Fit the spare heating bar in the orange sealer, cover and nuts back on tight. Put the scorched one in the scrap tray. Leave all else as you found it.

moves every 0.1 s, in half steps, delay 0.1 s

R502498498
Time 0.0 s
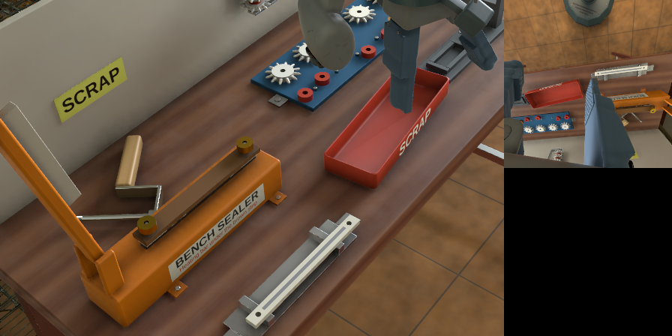C544 R534627402500600500409500458090e593526337

B504502500
B515508500
B530517500
B542523501
B548526501
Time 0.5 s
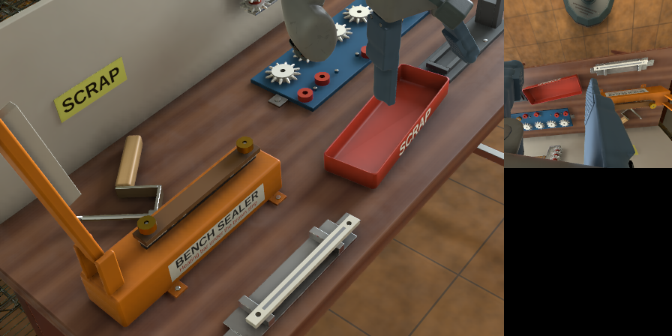C544 R525627409499600500409499458090e583526344

B547526501
B540522500
B527515500
hold
hold
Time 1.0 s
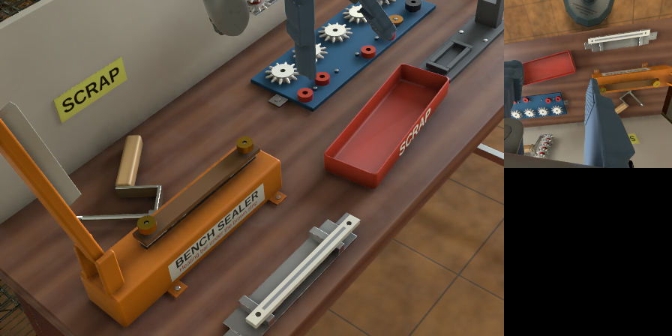C544 R508627421500600500409500458090e568526354

hold
hold
R496502504
hold
hold
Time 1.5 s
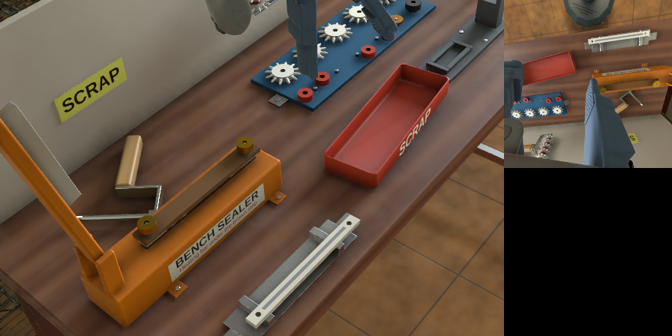C544 R509627420500600500409500458090e568526355

R502496498500498500460
R494498501498484502460
R484498501496470502460
R478500502494462503460
R478502502494460503474
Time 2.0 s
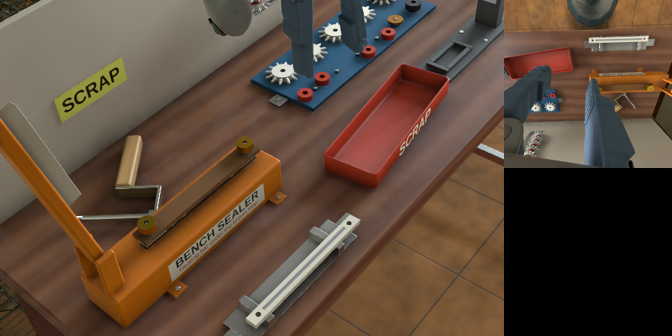C544 R506627421499600498418498443050e566527357

R478506502494460503500
R480510500494460503500
R480516500494460503500
R480520500494460503500
R480522502494460505500
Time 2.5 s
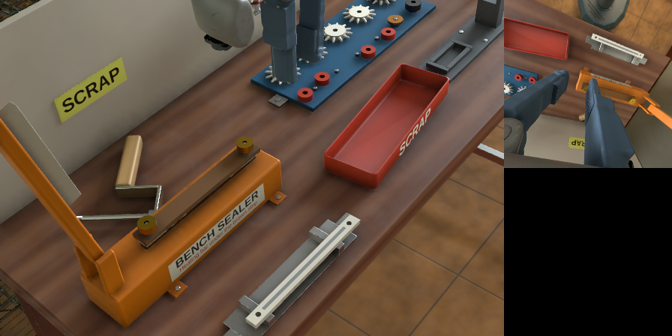C544 R501630421499600492443493418032e561530362

R480524502494462505500
R480528502496462502500
R480530502496460502500
R480532502494460503500
R480530502494462503500
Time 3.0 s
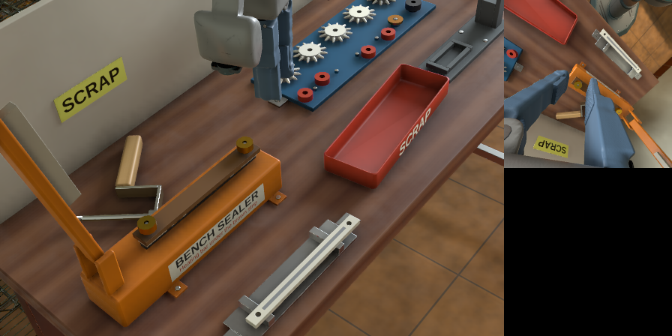C544 R495638422500599487475488404032e554536368

R480532502494462503500
R480532502494460505500
R482534502494460505500
R482536502496460504500
R482540500496462502500
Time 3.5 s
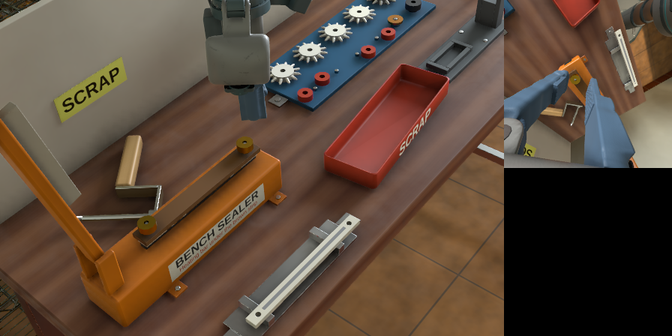C544 R489647423503599483510483402032e547542373

R482540502496464502500
R490528501496476502500
R498514500
hold
hold
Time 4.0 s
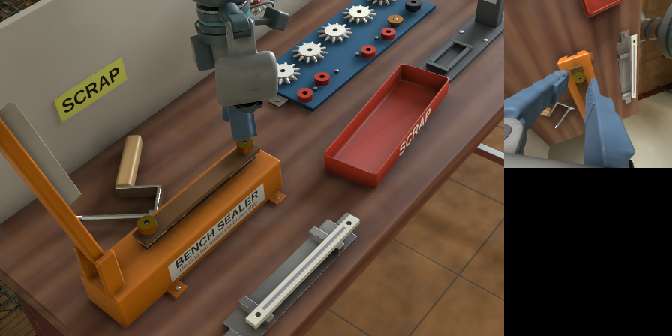C544 R486654423505598481527481406032e543547376

hold
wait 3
R506494497
hold
hold
hold
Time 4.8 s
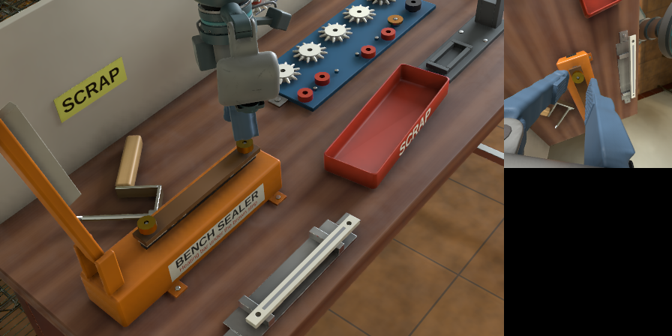C544 R487654423505598482527481406032e543546376

R504512498
R506526497
R506536497
R504534498
R504526498
R502514498
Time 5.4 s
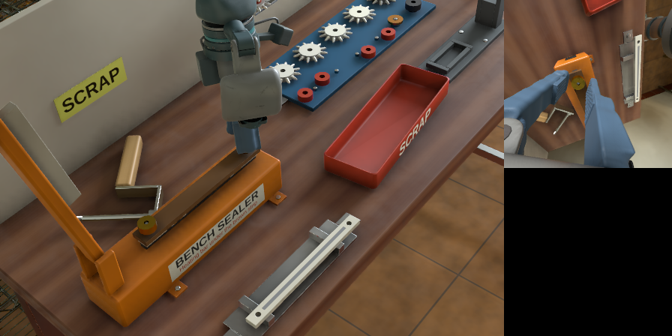C544 R487661423505598481527481406032e542549378

hold
hold
hold
R504494504502500498478
R505494506
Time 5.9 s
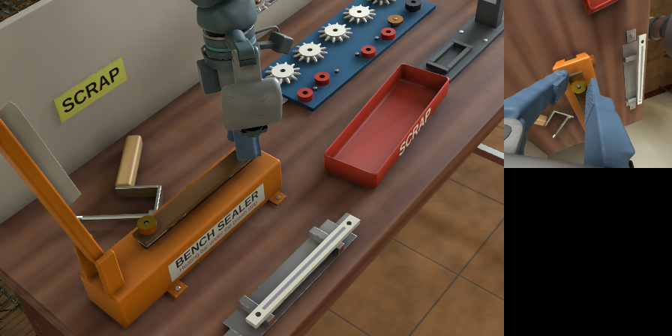C544 R487662423505598482527481406032e541549378

R502494504500500500500
R504496500498498500500
R506496497500484500500
R508496497500470502500
R508496499500460502500
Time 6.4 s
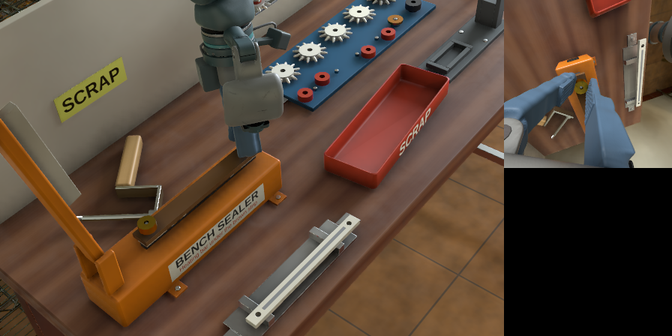C544 R487662424507598482536481409021e541550378

R510496499500458500500
R510496499500458500500
R510496499500458500500
R510496499500458500500
R508496499500460500500
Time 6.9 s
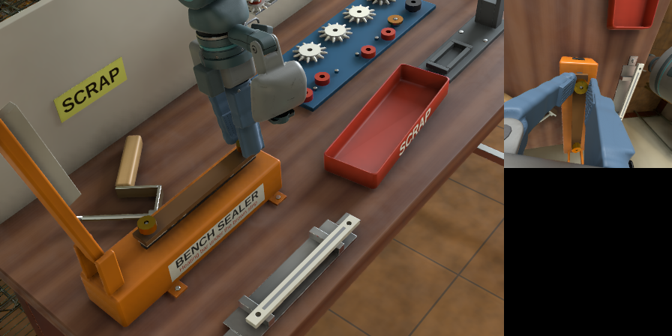C544 R488662425512598486563481425021e540550378

R508496499500474500500
hold
hold
R504498500
hold
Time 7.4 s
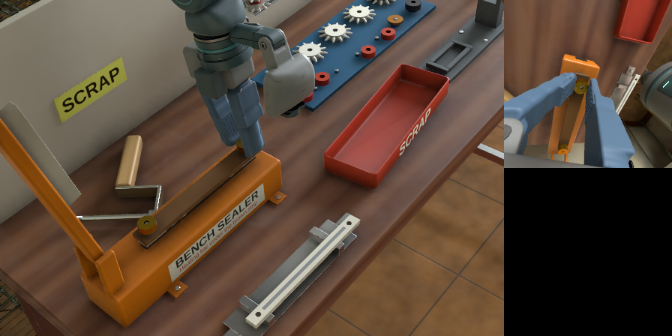C544 R488662425514598488574481435021e539550377

hold
hold
R502498500
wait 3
R502498500500500500510
R502498500500500500505
hold
hold
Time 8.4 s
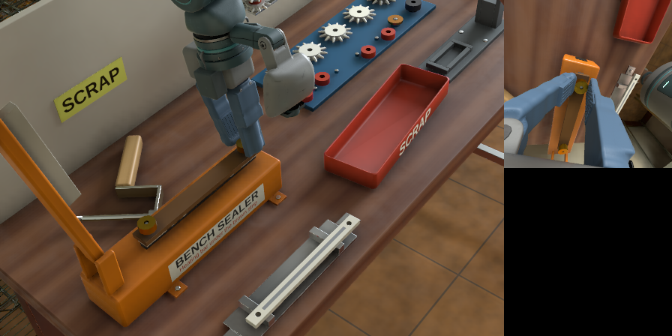C544 R488662425515598487574481435028e539551377

R502498500
hold
R498496502
R507496511
R520496526
R529496528
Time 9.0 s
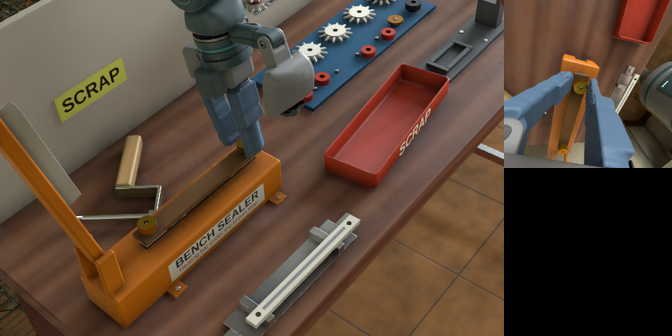C544 R488662425515598487574480435026e539551378

R525496512
R500496474
R465496441
R451496444
R463498473
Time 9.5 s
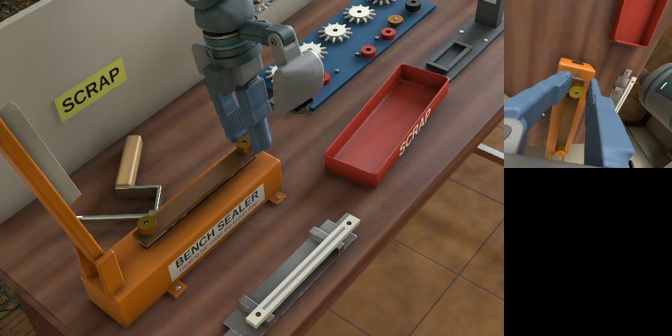C544 R487662423514598488574481435027e538550375

R502498518
R541498557
R555498557
R541498528
R502498480
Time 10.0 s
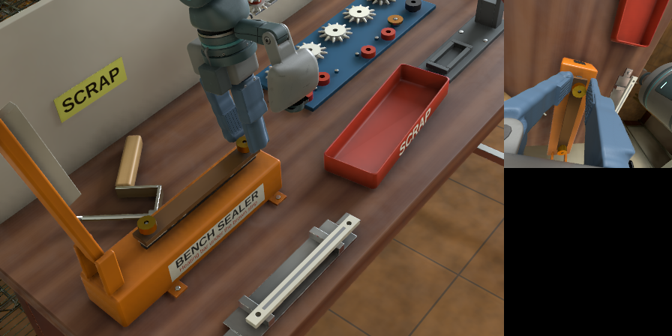C544 R492662429515598487574480435026e541551379

R462494439
R451496444
R465498473
R504498520
R541496557
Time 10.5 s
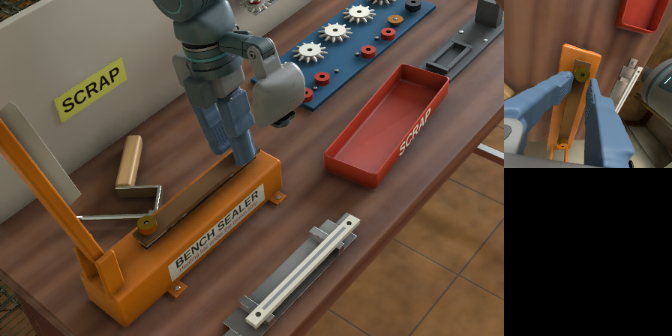C544 R484662421515598488574481435026e537551376

R553496557
R539498529
R502498478
R464496439
R451494444
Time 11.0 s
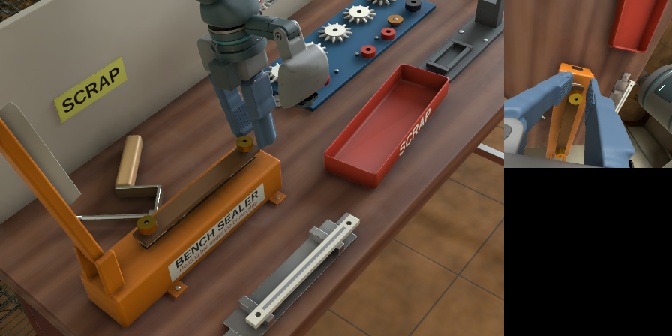C544 R492662427514598487574481435026e541550378

R465498473
R504498520
R541498557
R553496555
R539498529
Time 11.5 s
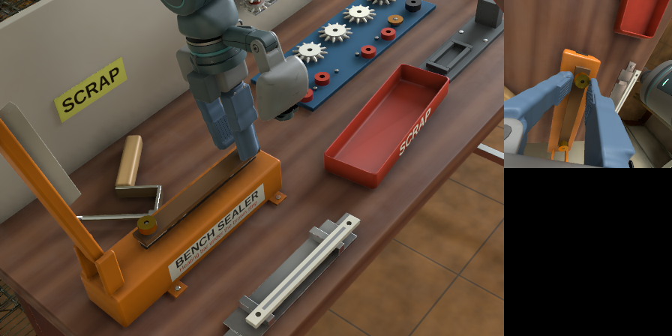C544 R490661427515598487574480435026e540551379

R502498480
R465496441
R451494444
R465498473
R504498520
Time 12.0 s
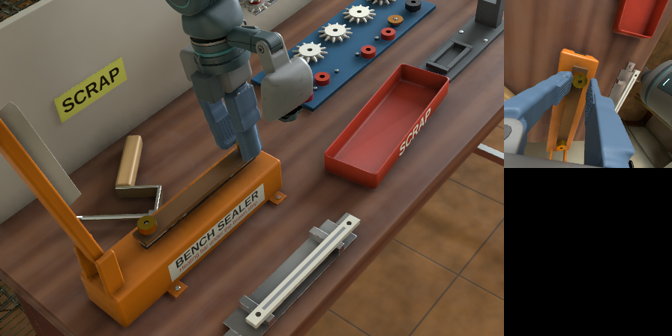C544 R485661420515598488574481435026e537550375

R541498557
R553496555
R538498525
R511498487
R487496465
